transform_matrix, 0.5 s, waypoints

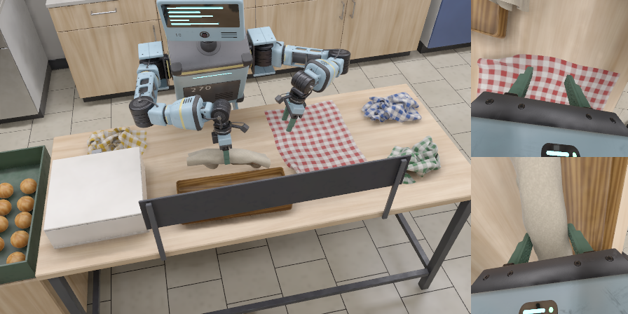R 543 -13 139, 12 1 -99, 99 -4 12, 63. L 427 268 153, 0 -26 -97, -100 0 0, 60. Base. Camera 1768 -169 1386, -69 11 -71, 19 98 -3
right matrix: 0.037 0.992 0.123 0.543 0.999 -0.039 0.013 -0.013 0.018 0.123 -0.992 0.139; gripper: 0.063
left matrix: -0.004 -1.000 -0.001 0.427 -0.966 0.005 -0.258 0.268 0.258 0.000 -0.966 0.153; gripper: 0.060
base: 0.000 0.000 0.000

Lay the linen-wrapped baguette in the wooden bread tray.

right matrix: 0.035 0.978 0.204 0.628 0.999 -0.038 0.011 -0.022 0.019 0.204 -0.979 0.136; gripper: 0.061
left matrix: -0.004 -1.000 -0.001 0.427 -0.966 0.005 -0.259 0.268 0.259 0.000 -0.966 0.153
